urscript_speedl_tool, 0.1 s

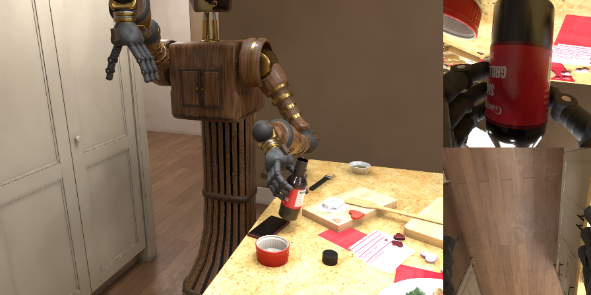R -269 124 1151, 0 100 0, 91 0 -41, 126, tips 0 -75 145, 23 74 147, 0 74 147, -23 74 147. L 199 459 1064, 31 56 -77, 88 14 46, 52, tips 0 36 145, 23 -33 146, 0 -34 147, -23 -31 146. Camera 597, -1 29 96, 100 3 0

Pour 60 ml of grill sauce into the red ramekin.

speedl(in_tool([0.000, 0.000, 0.000, 0.00, 0.00, 0.00]), a=5) # right
rq_move(0) # right
set_thumb([0.000, 0.000, 0.000]) # right
set_index([0.000, 0.000, 0.000]) # right
set_middle([0.000, 0.000, 0.000]) # right
set_ring([0.000, 0.000, 0.000]) # right
speedl(in_tool([-0.043, -0.230, -0.019, 0.43, 0.53, -0.36]), a=5) # left
rq_move(180) # left
set_thumb([0.000, 0.000, 0.000]) # left
set_index([0.000, 0.000, 0.000]) # left
set_middle([0.000, 0.000, 0.000]) # left
set_ring([0.000, 0.000, 0.000]) # left
